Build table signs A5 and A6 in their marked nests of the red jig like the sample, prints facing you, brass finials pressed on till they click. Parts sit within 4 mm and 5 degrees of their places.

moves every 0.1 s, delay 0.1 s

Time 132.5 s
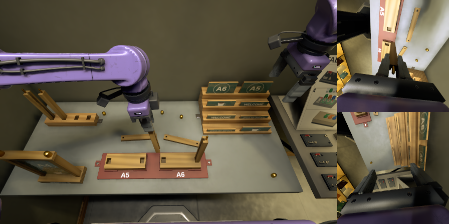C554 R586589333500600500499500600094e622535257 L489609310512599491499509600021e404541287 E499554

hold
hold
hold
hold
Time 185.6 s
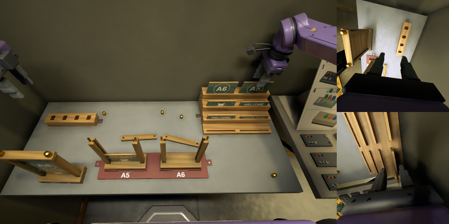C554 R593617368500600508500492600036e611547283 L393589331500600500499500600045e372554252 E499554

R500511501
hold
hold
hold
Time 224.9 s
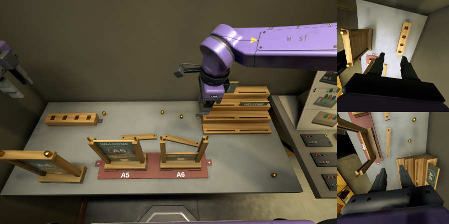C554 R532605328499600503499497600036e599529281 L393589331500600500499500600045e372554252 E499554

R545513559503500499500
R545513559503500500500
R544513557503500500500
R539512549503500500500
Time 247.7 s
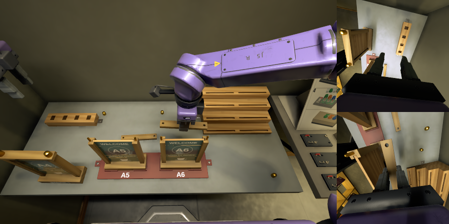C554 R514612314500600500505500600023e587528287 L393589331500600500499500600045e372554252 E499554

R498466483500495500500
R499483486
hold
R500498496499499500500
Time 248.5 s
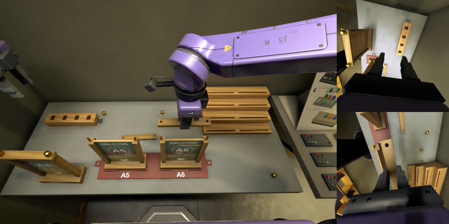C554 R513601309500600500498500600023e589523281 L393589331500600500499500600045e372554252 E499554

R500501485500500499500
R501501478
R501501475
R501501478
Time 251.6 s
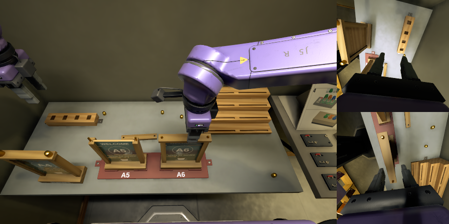C554 R520601303501600501498499600046e597523277 L403597331500600500498500600045e373554254 E499554

R572487532 L562550497500499500500e509501524
R572488532 L562550496e512500528
R572489532 L562551496500499499500e515503533
R572489532 L562550496
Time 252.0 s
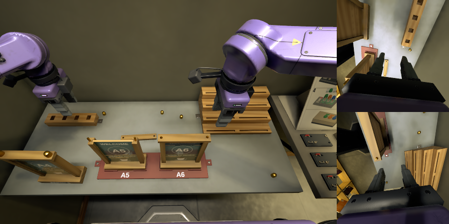C554 R541596312500600500498500600046e611527267 L421612330499600500497500600045e375554260 E499554

R573490533 L563550497501499499500
R573490533499501499500 L563550497501499499500
R573490533 L563551497
R570489531 L562551497500499499503e536508545
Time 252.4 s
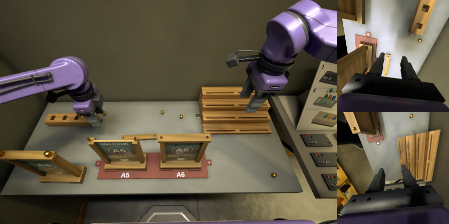C554 R562593322500600500498500600046e619532260 L440628329499600500496500600045e382554272 E499554

R562491527500500499500 L561550497e540513545
R551492522 L560548497500498499500e543516543
R534495515 L553542497e540515536
L544535497e534515528
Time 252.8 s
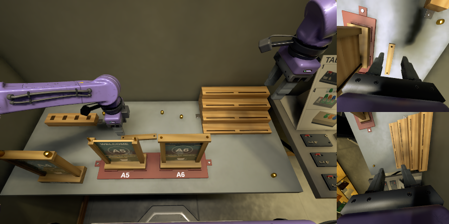C554 R582590331499600500499500600046e622535257 L458643328499600499495501600048e393557285 E499554

L528523498
L515512499
hold
hold
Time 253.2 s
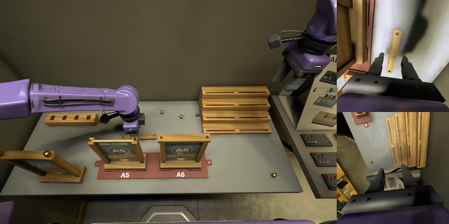C554 R586589333500600500499500600046e622535257 L469652327500600499494501600048e402560292 E499554

hold
L501509501501500500500
L502518501
R500500500 L501525500
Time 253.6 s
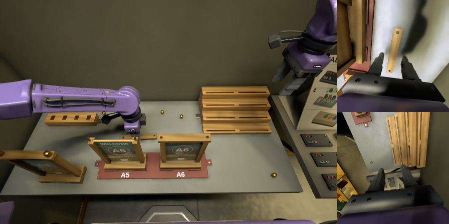C554 R587589333500600500499500600046e622535257 L470652327500600500494500600048e402561293 E499554

L501525500
L500519500
L500511500
hold
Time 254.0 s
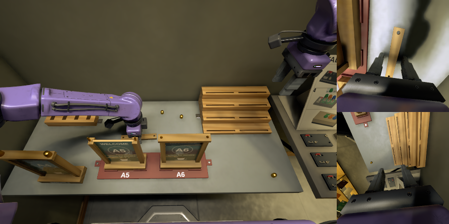C554 R587589333500600500499500600046e622535257 L470659327500600500494500600048e404564294 E499554

hold
hold
L500500500500500500460
L500500500500500500460
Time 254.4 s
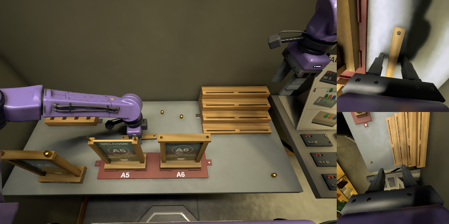C554 R587589333500600500499500600046e622535257 L470661327500600500494500600048e405564295 E499554

L500500500500500500469
hold
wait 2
L500487499e495497497
L499472497
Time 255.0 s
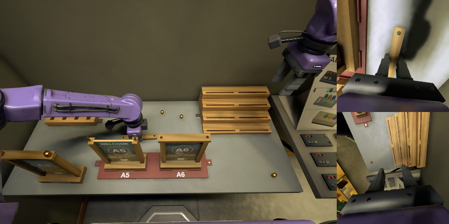C554 R587589333500600500499500600046e622535257 L470661327500600500494500600023e405564295 E499554

L496454492500501500500
L494443486
L492435482e478467478
L491432479500502500500
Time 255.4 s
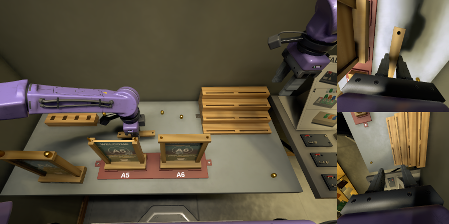C554 R587589333500600500499500600046e622535257 L469648325500600501495499600023e401559292 E499554

L490431478
L489432477499502501500
L489432475e481471470
L488433474499502501500
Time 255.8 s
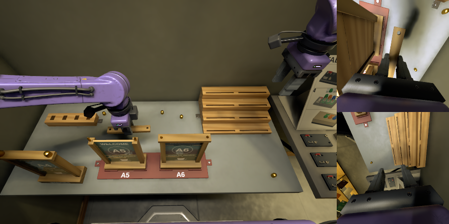C554 R587589333500600500499500600046e622535257 L466627319500600501496499600023e394549284 E499554

L488434473
L488438473499502500500
L490452473
L493468474
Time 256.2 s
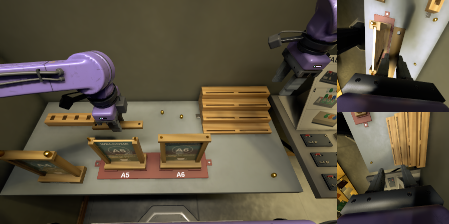C554 R587589333500600500499500600046e622535257 L462607311500600501498499600023e389541274 E499554

L496484481
L498493489
hold
hold
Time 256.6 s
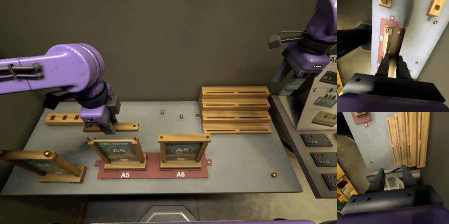C554 R587589333500600500499500600046e622535257 L461601305500600501498499600023e386538268 E499554

hold
L500499499500501500500
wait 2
L501501492e496504499
L501502484
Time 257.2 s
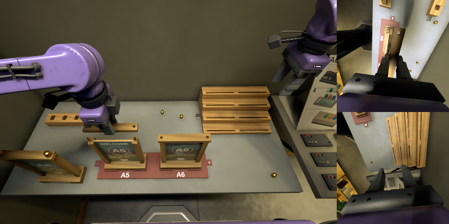C554 R587589333500600500499500600046e622535257 L461601305500600500499500600023e386538268 E499554

L501502481
L500502483
L500503489
L500505494
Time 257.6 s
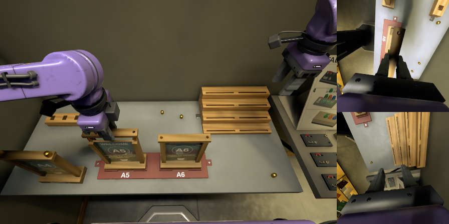C554 R587589333500600500499500600046e622535257 L461602300500600501499499600023e384539267 E499554

L500507498499500499500
L500509499
L500507500
hold
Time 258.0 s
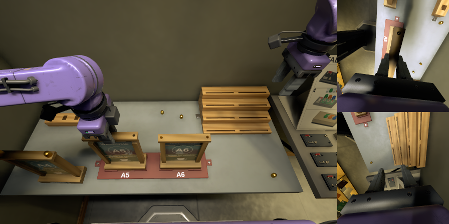C554 R587589333500600500499500600046e622535257 L461604299501600500499500600023e384540266 E499554

hold
hold
hold
L500504500
L500507499
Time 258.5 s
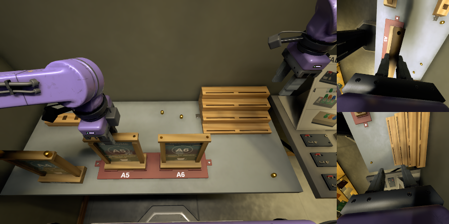C554 R587589333500600500499500600046e622535257 L461605299501600500499500600023e384541266 E499554

L500510499
L500510500
L500508500
L500505500500500500523
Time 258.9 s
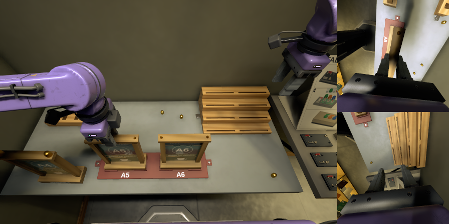C554 R587589333500600500499500600046e622535257 L461608299501600500499500600023e384541267 E499554

hold
hold
hold
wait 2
L502487504
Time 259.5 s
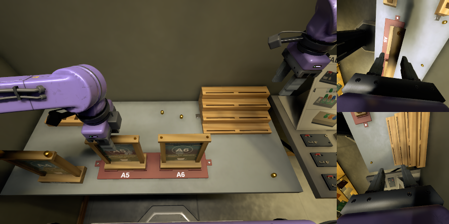C554 R587589333500600500499500600046e622535257 L461608299501600500499500600046e384542267 E499554

L506476511
L515474528e520484515
L524482544e531486529
L531500556500500501500e539493541
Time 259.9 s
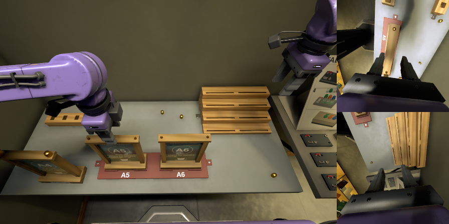C554 R587589333500600500499500600046e622535257 L463603303501600500499500600046e386539268 E499554

L533517561e542501545
L531533559e541512545
L528544554501500500492e538520542
L527551550e537527540
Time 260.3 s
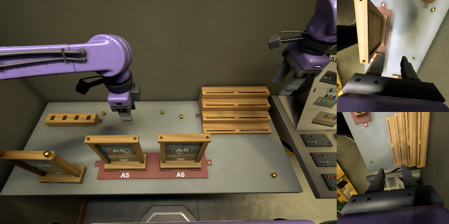C554 R587589333500600500499500600046e622535257 L473607321500600499499501600046e398538281 E499554

L526555548
L526556548
L526557549
L526556549e542539528
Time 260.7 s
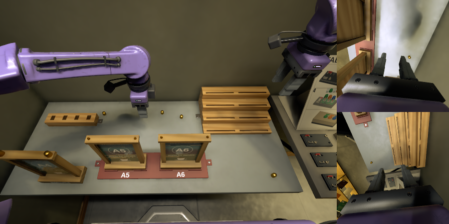C554 R587589333500600500499500600046e622535257 L481623336500600499499501600038e410546293 E499554

L525556548e545541525
L525556547e546545521
L524554546e548545516
L521548540e544543511
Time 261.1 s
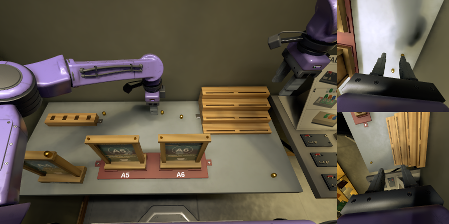C554 R587589333500600500499500600046e622535257 L489640350500600499499501600038e424558301 E499554

L517538533
L511525521
L506513512
hold
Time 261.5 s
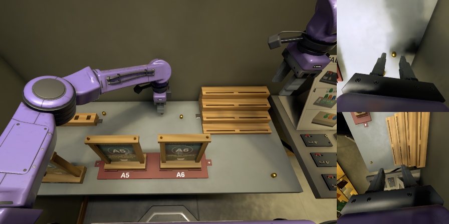C554 R587589333500600500499500600046e622535257 L494651360500600499499501600038e436570304 E499554

hold
L500501500
hold
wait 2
L500509499
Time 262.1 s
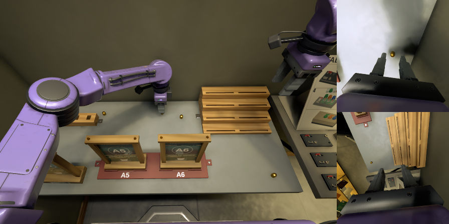C554 R587589333500600500499500600046e622535257 L494652361500600500499500600038e438571304 E499554

L501518499
L501525499
L501525500
L500519500
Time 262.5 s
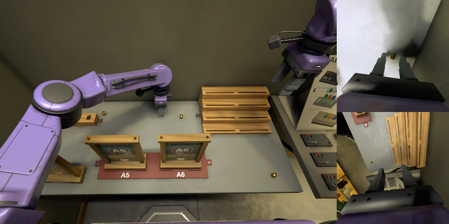C554 R587589333500600500499500600046e622535257 L494657361500600500499500600038e439573304 E499554

L500512500
hold
hold
hold
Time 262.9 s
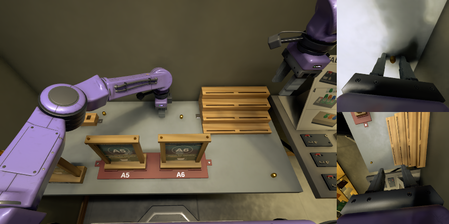C554 R587589333500600500499500600046e622535257 L494661361500600500499500600038e440575304 E499554

L500500500500500500462
hold
hold
hold
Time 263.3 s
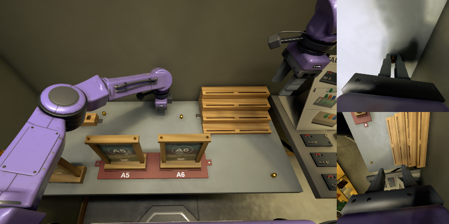C554 R587589333500600500499500600046e622535257 L494661361500600500499500600015e440576304 E499554

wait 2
L499486497
L498472492e484481500
L495458480e472468499
L492450466e463459496
L490447456e459455492
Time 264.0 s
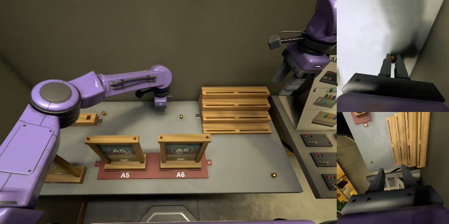C554 R587589333500600500499500600046e622535257 L494655359500600500499500600015e437571304 E499554

L489445450e459454488
L489445448e463456485
L489445448e466457482
L489446448e468459479
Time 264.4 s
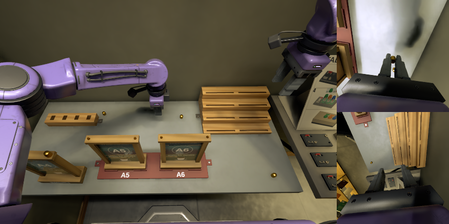C554 R587589333500600500499500600046e622535257 L491639345500600501499499600015e424557301 E499554

L488446448e470461477
L488445448e472462475
L488445448e474464473
L488445448e476465471
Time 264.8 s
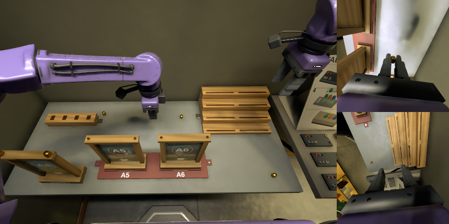C554 R587589333500600500499500600046e622535257 L488622330501600501499499600015e414545294 E499554

L488447447e477468469
L488453445e477471468
L488462443e478476469
L489479449e481485476
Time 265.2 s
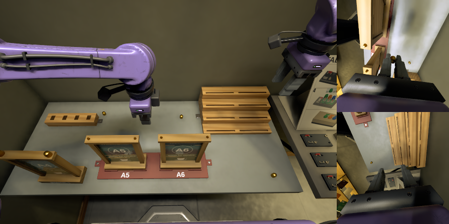C554 R587589333500600500499500600046e622535257 L484606314501600501499499600015e407535285 E499554

L491494459
L494502474
L497504486
hold
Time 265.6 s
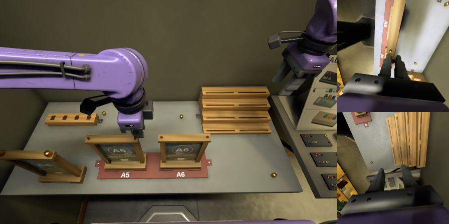C554 R587589333500600500499500600046e622535257 L481601301500600501499499600015e402531279 E499554

hold
hold
hold
L495500500
L491501500
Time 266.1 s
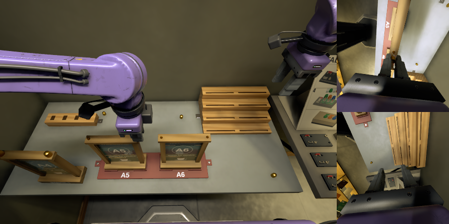C554 R587589333500600500499500600046e622535257 L481602299500600500499500600015e401531279 E499554

L489501500
L490501499
L494502499
L497504500
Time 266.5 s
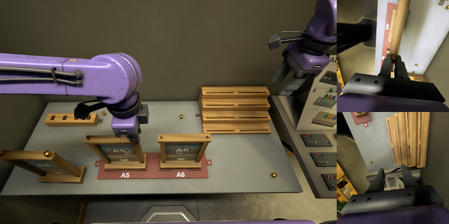C554 R587589333500600500499500600046e622535257 L478602299500600500499500600015e399532277 E499554

L499507500
L500510500
hold
hold
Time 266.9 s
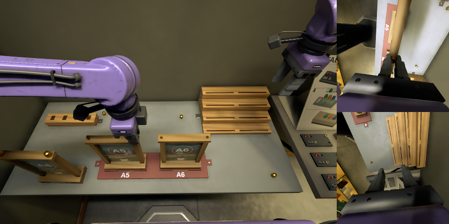C554 R587589333500600500499500600046e622535257 L478604299500600500499500600015e398533277 E499554

L500502500
hold
hold
L500501500500500500511
L500499500500500500515
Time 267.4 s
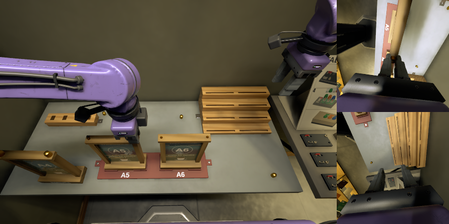C554 R587589333500600500499500600046e622535257 L478605299500600500499500600015e398533278 E499554

L500492500
L500485500
L500484500
L500487500
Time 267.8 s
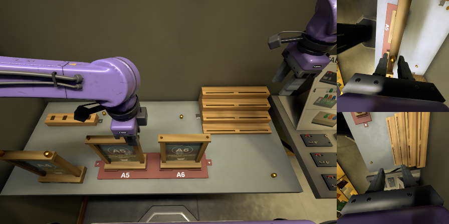C554 R587589333500600500499500600046e622535257 L478603299500600500499500600030e398532277 E499554

L500492500
hold
hold
L500500500500500500470
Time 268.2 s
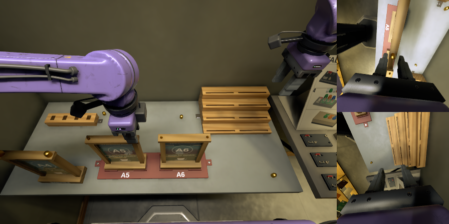C554 R587589333500600500499500600046e622535257 L478600299500600500499500600030e398531276 E499554

Le499503502
hold
hold
hold
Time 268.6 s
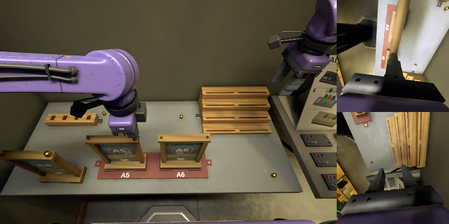C554 R587589333500600500499500600046e622535257 L478600299500600500499500600000e398531276 E499554

L500503500
L500505500
L500506499
hold
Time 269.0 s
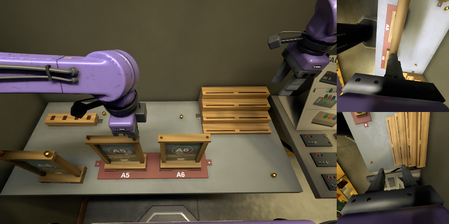C554 R587589333500600500499500600046e622535257 L478601299500600500499500600000e398532277 E499554

hold
L499502500
hold
hold
L499504500
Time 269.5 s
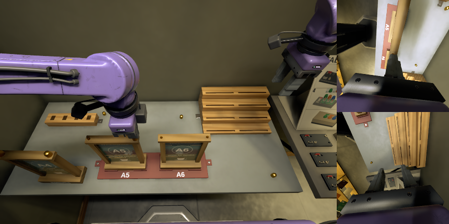C554 R587589333500600500499500600046e622535257 L478601299500600500499500600000e398532277 E499554

L500507500
L500509500
L499511500
hold
hold
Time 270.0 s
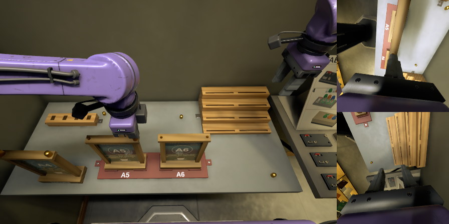C554 R587589333500600500499500600046e622535257 L478602299500600501499499600000e398532277 E499554

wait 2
L499504500
L499500500499500501528
L499499500
hold
